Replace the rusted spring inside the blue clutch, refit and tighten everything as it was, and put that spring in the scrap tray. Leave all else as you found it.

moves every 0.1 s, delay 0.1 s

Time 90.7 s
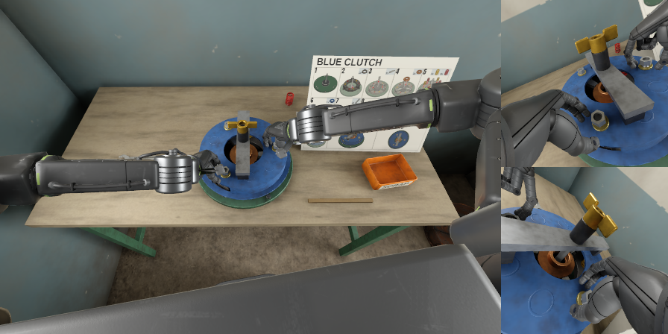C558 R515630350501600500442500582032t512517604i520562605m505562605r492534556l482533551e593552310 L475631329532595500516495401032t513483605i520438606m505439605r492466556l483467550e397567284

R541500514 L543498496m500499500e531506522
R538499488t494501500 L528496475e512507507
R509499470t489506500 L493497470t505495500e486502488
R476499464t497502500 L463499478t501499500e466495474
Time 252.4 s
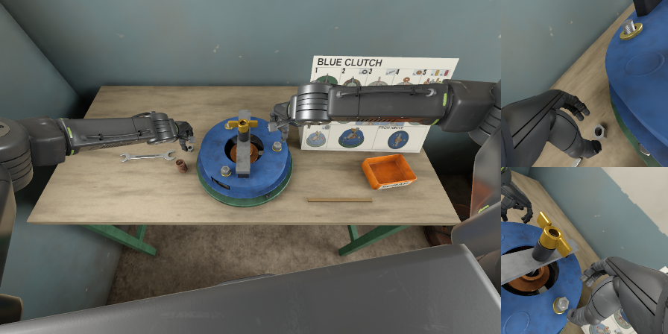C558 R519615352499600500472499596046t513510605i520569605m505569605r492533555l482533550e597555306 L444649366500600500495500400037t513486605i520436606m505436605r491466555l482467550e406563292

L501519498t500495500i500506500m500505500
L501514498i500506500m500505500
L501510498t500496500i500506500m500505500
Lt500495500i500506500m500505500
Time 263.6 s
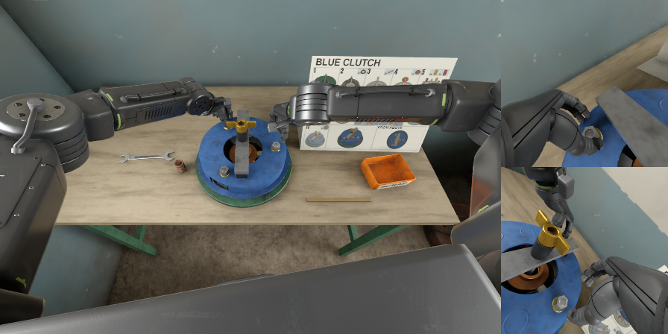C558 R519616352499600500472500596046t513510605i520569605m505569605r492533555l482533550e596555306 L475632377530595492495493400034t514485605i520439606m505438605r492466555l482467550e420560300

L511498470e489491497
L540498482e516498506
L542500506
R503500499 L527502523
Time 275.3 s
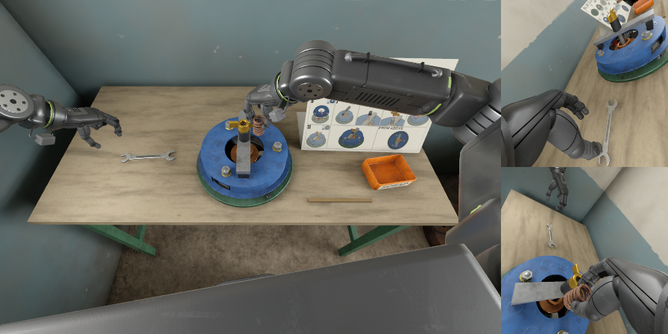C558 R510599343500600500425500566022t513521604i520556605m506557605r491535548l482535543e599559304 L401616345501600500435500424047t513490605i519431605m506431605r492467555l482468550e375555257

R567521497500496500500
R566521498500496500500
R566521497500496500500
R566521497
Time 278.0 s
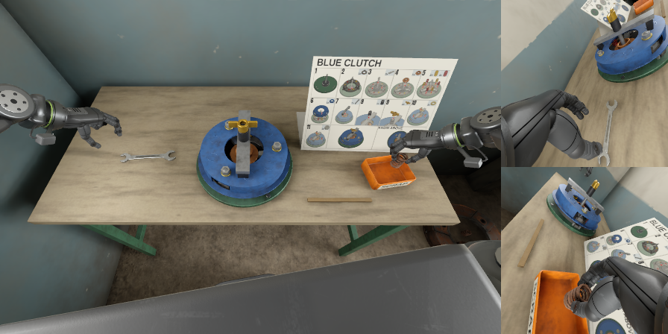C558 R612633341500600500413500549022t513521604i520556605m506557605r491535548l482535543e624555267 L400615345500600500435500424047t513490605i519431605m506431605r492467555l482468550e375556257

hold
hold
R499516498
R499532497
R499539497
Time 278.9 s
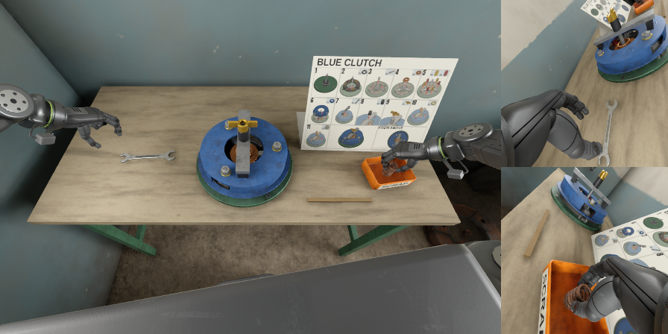C558 R611647340500600500413500549022t513521604i520556605m506557605r491535548l482535543e621560272 L400615345500600500435500424047t513490605i519431605m506431605r492467555l482468550e375555257

hold
hold
hold
Rt500507499i500497499m499496499
R500498499t500501500i500499500m500499500
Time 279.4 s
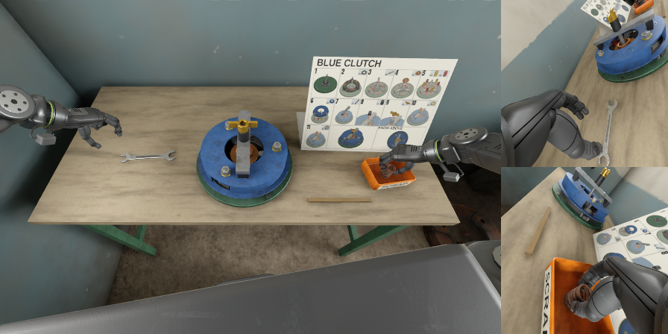C558 R611648340500600500413500549022t513521604i520556605m506557605r491535548l482535543e621561273 L400616345500600500435500424047t513490605i519431605m506431605r492467555l482468550e375556257

R500494499t500499500i500501500m500501500
R500489499t500499500i500502500m501502500
R500482499t500498500i500503500m500502500
R499475499t500498500i500503500m500503500
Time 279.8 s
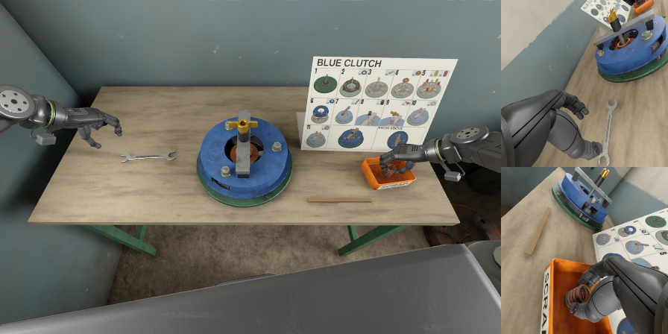C558 R611646340500600500413500549026t513519605i520557605m506559605r491535548l482535543e622559271 L400616345500600500435500424047t513490605i519431605m506431605r492467555l482468550e375556257

R499465499t500492500i500509500m500508500r500499503l500500502
R499456499t500492500i500509500m500509500l500499503
R500449499i500507500l501498503
R500448498r500500505l500499504
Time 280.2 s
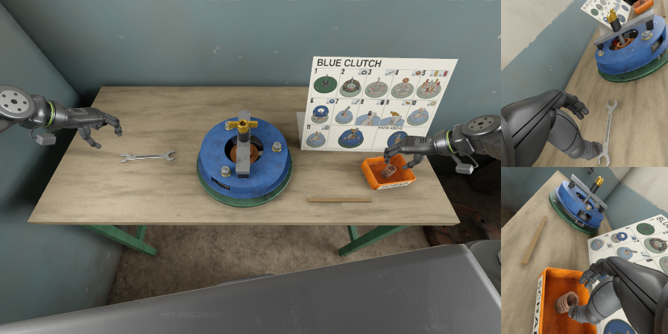C558 R611634340500600500413500549042t513512605i520566605m506567605r491534550l482534545e624553266 L400616345500600500435500424047t513490605i519431605m506431605r492467555l482468550e375556257

R500455499r500500504
R500464499r500500503l500500503
R500478499r500500502
hold
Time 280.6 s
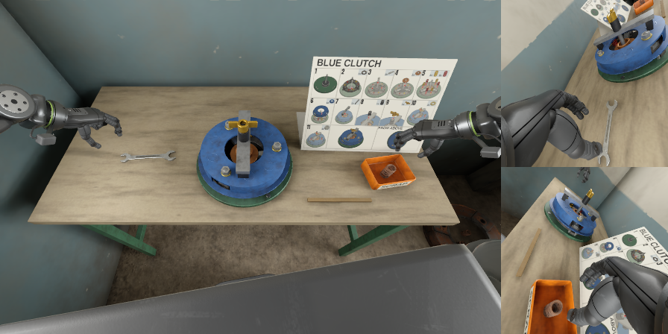C558 R611620340500600500413500549046t513510605i520568605m506569605r492534554l482533549e625549262 L400616345500600500435500424047t513490605i519431605m506431605r492467555l482468550e375556257

hold
hold
hold
hold
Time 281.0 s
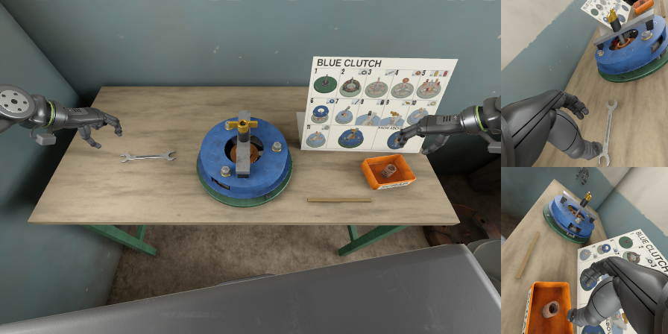C558 R611618340500600500413500549046t513510605i520568605m506569605r492534555l482533550e625549262 L400616345500600500435500424047t513490605i519431605m506431605r492467555l482468550e375556257

hold
hold
hold
hold
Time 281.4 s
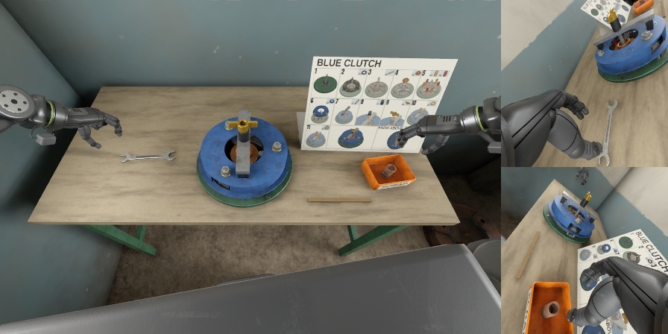C558 R611618340500600500413500549046t513510605i520568605m506569605r492534555l482533550e625549262 L400616345500600500435500424047t513490605i519431605m506431605r492467555l482468550e375556257

hold
hold
hold
hold
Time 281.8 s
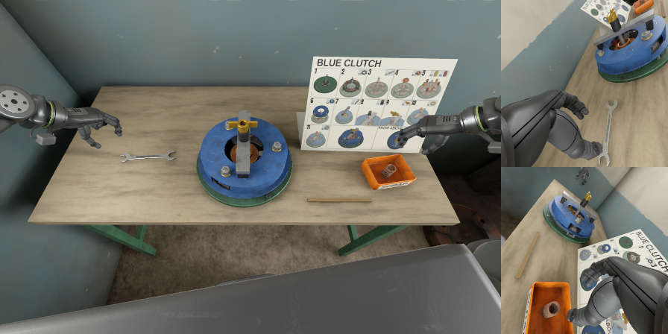C558 R611618340500600500413500549046t513510605i520568605m506569605r492534555l482533550e625549262 L400616345500600500435500424047t513490605i519431605m506431605r492467555l482468550e375556257

done
